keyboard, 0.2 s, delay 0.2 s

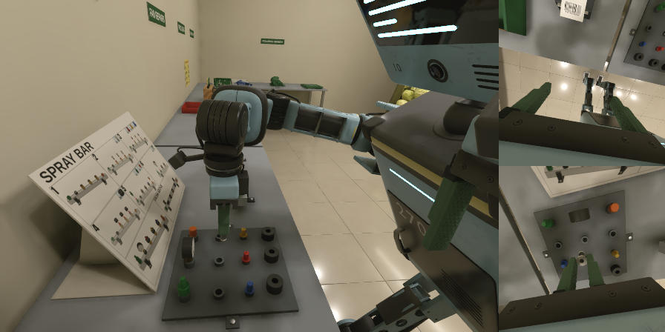R -39 316 400, 0 100 0, -11 0 99, 19. L 193 155 126, 0 100 0, -10 0 99, 110. Base. Camera 1303, 2 42 91, 100 -4 0

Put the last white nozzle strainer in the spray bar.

R> d2 r2 w49 x4
